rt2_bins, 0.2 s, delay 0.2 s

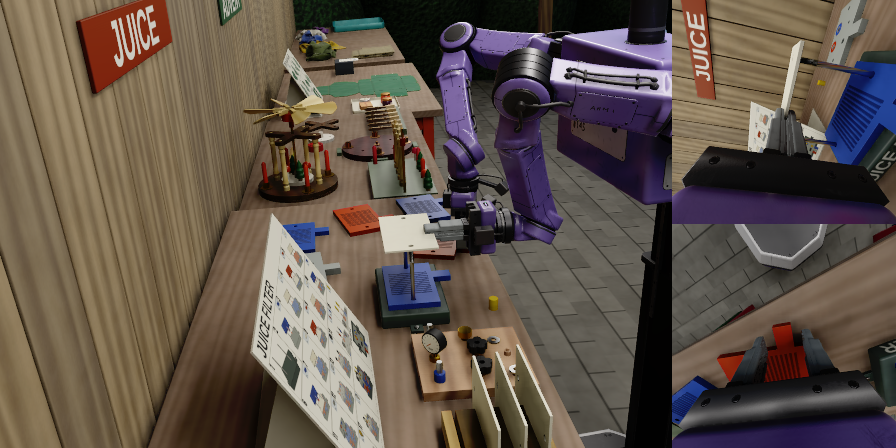R 315 -219 882, 1 0 -100, 42 91 0, 49. L 449 -20 1005, 99 -14 0, 0 0 -100, 3. Base. Camera 761 1123 1548, -10 -91 -40, -99 15 -8

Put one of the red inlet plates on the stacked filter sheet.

0 128 128 124 128 128 128 121 127 128 125 128 128 128 255 128 128 128
